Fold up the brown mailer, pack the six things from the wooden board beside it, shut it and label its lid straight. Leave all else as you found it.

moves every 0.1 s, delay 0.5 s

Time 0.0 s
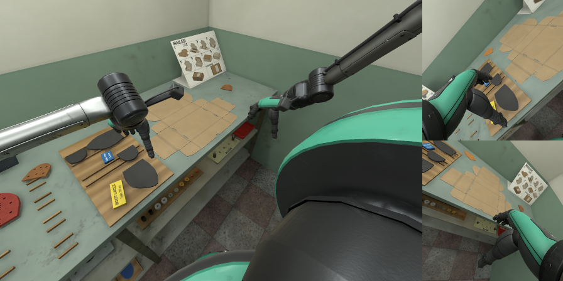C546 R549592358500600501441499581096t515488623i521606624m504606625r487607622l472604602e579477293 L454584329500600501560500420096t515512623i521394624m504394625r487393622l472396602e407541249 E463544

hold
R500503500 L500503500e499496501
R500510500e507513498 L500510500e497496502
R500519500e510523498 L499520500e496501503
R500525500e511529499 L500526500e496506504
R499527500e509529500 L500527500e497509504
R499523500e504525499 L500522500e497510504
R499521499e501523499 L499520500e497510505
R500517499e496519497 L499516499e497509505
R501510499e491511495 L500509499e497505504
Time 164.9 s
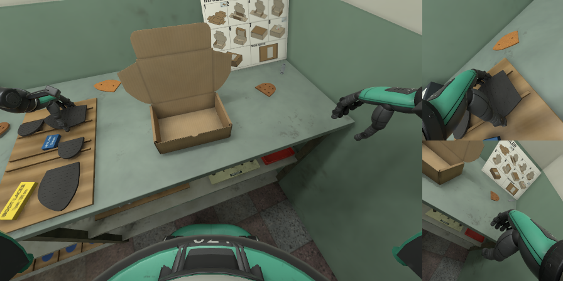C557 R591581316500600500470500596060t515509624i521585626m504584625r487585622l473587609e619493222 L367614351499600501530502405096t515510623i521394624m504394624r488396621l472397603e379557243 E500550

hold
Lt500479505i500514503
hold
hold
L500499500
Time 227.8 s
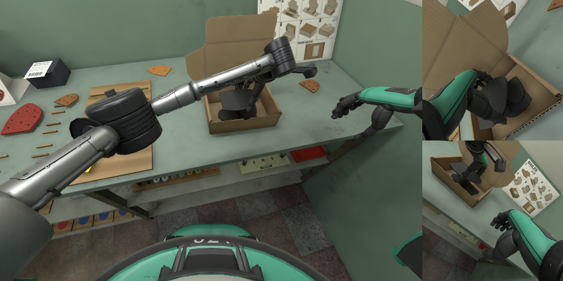C557 R591581316500600500470500596060t515509624i521585626m504584625r487585622l473587609e619492222 L533600358482598499505500400094t515508624i521400625m504397626r487402622l473405607e465554295 E500550

L499500500500499500500
hold
hold
Lt501487502i499510502m500503500r500501500
Lt500496501i500503501m500501500l500499500
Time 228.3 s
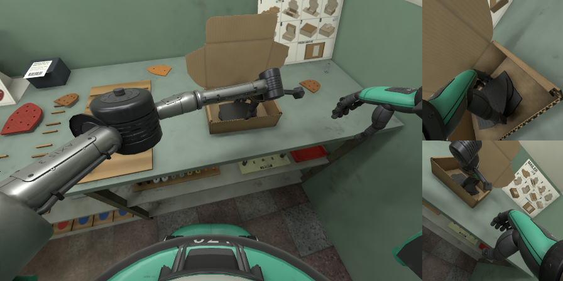C557 R591581316500600500470500596060t515509624i521585626m504584625r487585622l473587609e619492222 L532612359483598499504500400094t515508624i521400625m504397626r487402622l472404607e466554295 E500550

Lt500501500i500499500m500499500r500499500
Lt500501500i500499500m500499500r500498500
Lt500501500i500499500m500498500r500497500l500498499
Lt500501500i500498500m500497500r500497500
Lt500505498i500494498m500494497r500492499l500495497
Lt500506497i500493497m500494497r500490498l500491495
Lm500497498r500492497l500490494
Ll500494496
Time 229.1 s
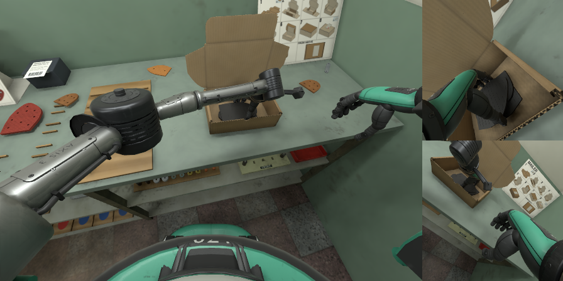C557 R591581316500600500470500596060t515509624i521585626m504584625r487585622l473587609e619492222 L532612359483598499505500400096t515510624i521398625m504395626r487401622l472403606e466554295 E500550

Li500495497r500498499
Ll499497498
hold
hold
L500481500l500500499
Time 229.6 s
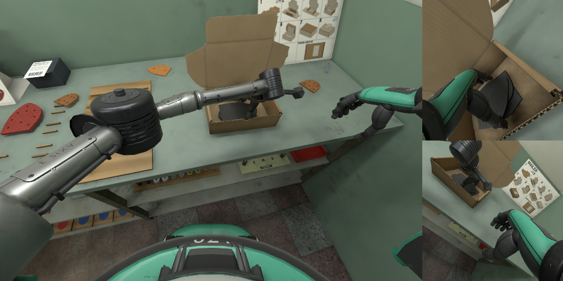C557 R591581316500600500470500596060t515509624i521585626m504584625r487585622l473587609e619492222 L532612359483598499505500400096t515516621i521394624m504389623r487390620l472393600e466554295 E500550

L500462500
L500452500e493472510
L497455498l499497498e492471510
L484462495500496500500e481474510
L468473490500491499500e468480509
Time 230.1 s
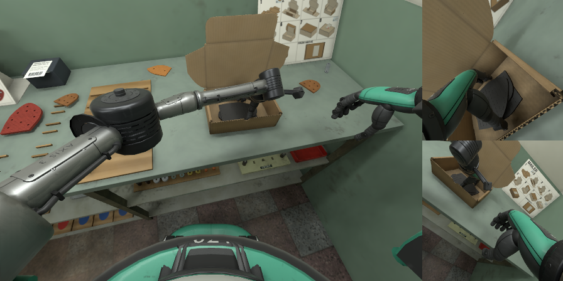C557 R591581316500600500470500596060t515509624i521585626m504584625r487585622l473587609e619492222 L532612359483598499505500400096t515516621i521393624m504389623r487389619l472390599e465553295 E500550

L454486487501487499500l500499499e458490507
L446495486501485499500e454499503
L443500485501484499500e453505500
L443500486501484499500l499499499e454505496
L443502486501484499500e455506493
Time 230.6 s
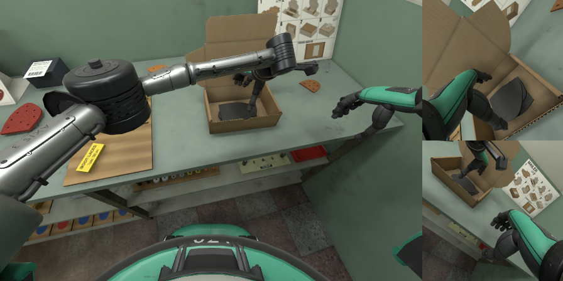C557 R591581316500600500470500596060t515509624i521585626m504584625r487585622l473587609e619492222 L528590357483599499509501400096t515517621i521393624m504389623r487389619l472391599e456541300 E500550

L443501486501484499500e456505490
L444502485500484499500l500498499e458504488
L444500485501484499500e459501486
L445501483501483499500l500497498e459491485
L445501480501483500500e459480483
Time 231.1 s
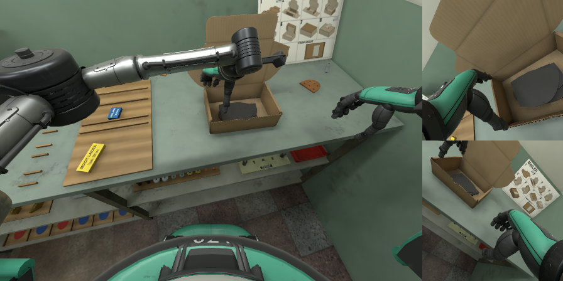C557 R591581316500600500470500596060t515509624i521585626m504584625r487585622l473587609e619492222 L502588350487599499534503406096t515517621i521393624m504389623r487389619l472394601e432542300 E500550

L446500477501484500500e459472480
L446500475501484499500l499498499e460473476
L446501474500483498500e462484472
L447500475500483499500i500496498e464494469
L448501476501484499500e465499465
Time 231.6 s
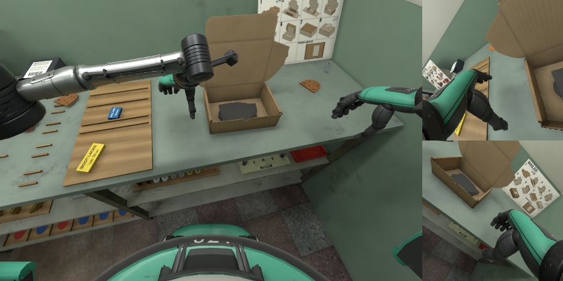C557 R591581316500600500470500596060t515509624i521585626m504584625r487585622l473587609e619492222 L473588342490599498560505420096t515517621i521393624m504389623r487389619l472393600e411539292 E500550

L448501476501484499500l500501500e467500462
L447501475501484499500e469500458
L448501475501484499500e471499455
L448502475501484499500
L448503475501484499500
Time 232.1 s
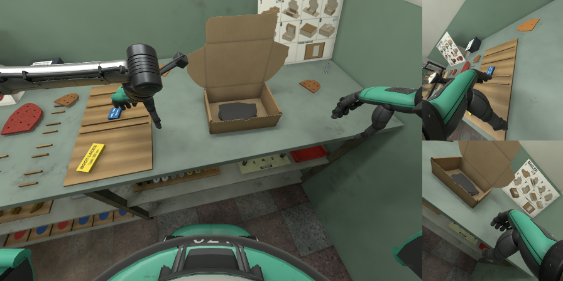C557 R591581316500600500470500596060t515509624i521585626m504584625r487585622l473587609e619493222 L446588330493600498580505440096t515517621i521393624m504389623r487389619l471391599e391532277 E500550

L448504475501484499500
L452504477501485499500
L470502485501491500500
L489500495
hold
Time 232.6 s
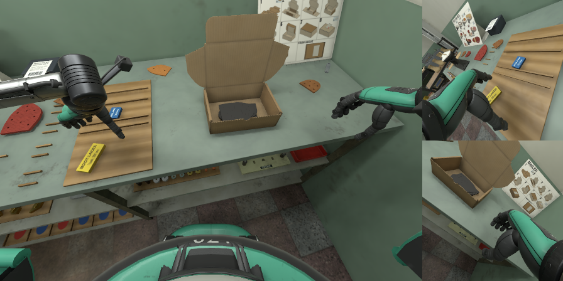C557 R591581316500600500470500596060t515509624i521585626m504584625r487585622l473587609e619492222 L419589317496600500594503465096t515517621i521393624m504389623r487389619l471392599e377532254 E500550

hold
hold
hold
hold
Lt500499501i501498499m501501501r500509502l501501501
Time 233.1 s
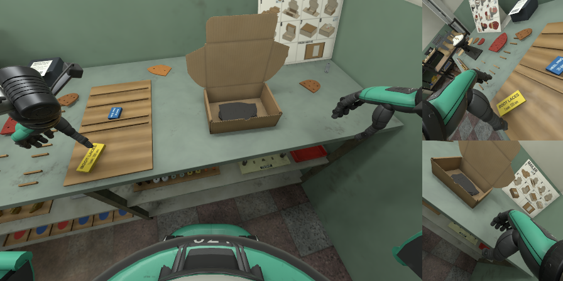C557 R591581316500600500470500596060t515509624i521585626m504584625r487585622l473587609e619492222 L403590309497600501598503481096t515517621i521393624m504389623r487389619l471392599e374532241 E500550

Lt500498502i502499500m501502501r500541498l502520508
Lt500496502i503500500m502503502r502566472l505553501
Li502500500m502503502r503555452l507565473
Lr502526453l505543454
Lr501505475l503514465
